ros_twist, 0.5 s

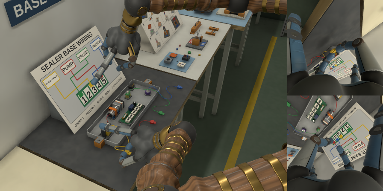R 868 -16 247, 38 0 -93, 93 2 38, 22, tips 0 -21 179, 143 0 160, 0 21 179, -146 0 158. L 709 193 40, 73 2 -68, -3 100 0, 11, tips 0 16 162, 129 0 171, -1 -15 162, -126 0 173. Base. Camera 321 750 873, 37 -67 -64, -88 -48 -1

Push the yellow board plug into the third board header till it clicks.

right_twist: {linear: {x: 0.000, y: 0.000, z: 0.000}, angular: {x: 0.00, y: 0.00, z: 0.00}}
right_gripper: {position: 0.022}
right_thumb: {thumb_x: 0.000, thumb_y: 0.000, thumb_z: 0.000}
right_index: {index_x: 0.000, index_y: 0.000, index_z: 0.000}
right_middle: {middle_x: 0.000, middle_y: 0.000, middle_z: 0.000}
right_ring: {ring_x: 0.000, ring_y: 0.000, ring_z: 0.000}
left_twist: {linear: {x: -0.017, y: -0.076, z: 0.175}, angular: {x: 0.01, y: -0.56, z: -0.01}}
left_gripper: {position: 0.000}
left_thumb: {thumb_x: 0.000, thumb_y: -0.002, thumb_z: -0.003}
left_index: {index_x: -0.015, index_y: 0.000, index_z: 0.008}
left_middle: {middle_x: 0.000, middle_y: 0.005, middle_z: -0.003}
left_ring: {ring_x: 0.000, ring_y: 0.000, ring_z: 0.002}
cmd_vel: {linear: {x: 0.000, y: 0.000}, angular: {z: 0.000}}
